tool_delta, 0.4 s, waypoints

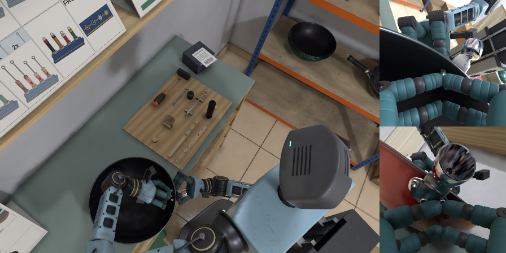R 16 1024 268, -93 -32 -15, 8 -60 80, 0, tips 19 -8 108, 19 7 108, -19 6 110, -19 -7 113. L 16 1023 240, 85 52 -4, 36 -64 -68, 0, tips 19 6 109, 19 -7 110, -19 -5 108, -19 5 108. Base. Camera 1090, 8 88 46, 100 -9 0

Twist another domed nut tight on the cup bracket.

R500500501500500500500t500502499i500495497m500498499r500502499 L500500501500500499508t500507500i500494500m500494501r500506501 B500500500
